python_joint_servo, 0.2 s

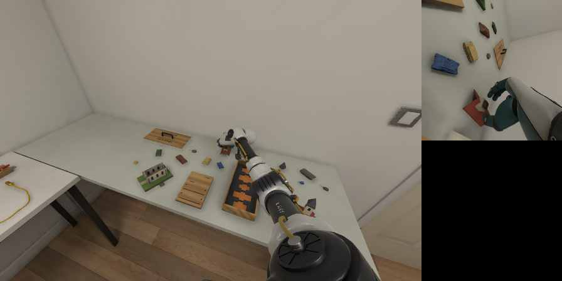R joints 37 43 54 55 -48 -76, 581 -628 56, 34 -48 -81, 84 54 3, 37, tips 15 21 124, 24 72 126, 6 73 125, -10 41 66, -22 39 59. Torso joints 334. Base. Head -40 34. Camera 81 -63 649, 60 -53 -60, -64 -76 3
arm.servo_j([0.642, 0.748, 0.940, 0.958, -0.837, -1.325])
arm.gripper.move(0.037)
arm.move_thumb(0.015, 0.021, 0.124)
arm.move_index(0.024, 0.072, 0.126)
arm.move_middle(0.006, 0.073, 0.125)
arm.move_ring(-0.010, 0.041, 0.066)
arm.move_little(-0.022, 0.039, 0.059)
torso.move(0.334)
base.move(0.000, 0.000, 0.000)
head.move(-0.701, 0.601)

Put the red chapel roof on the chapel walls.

arm.servo_j([0.652, 0.735, 0.896, 0.971, -0.814, -1.365])
arm.gripper.move(0.028)
arm.move_thumb(0.015, 0.025, 0.124)
arm.move_index(0.024, 0.066, 0.126)
arm.move_middle(0.006, 0.068, 0.125)
arm.move_ring(-0.010, 0.041, 0.065)
arm.move_little(-0.021, 0.039, 0.059)
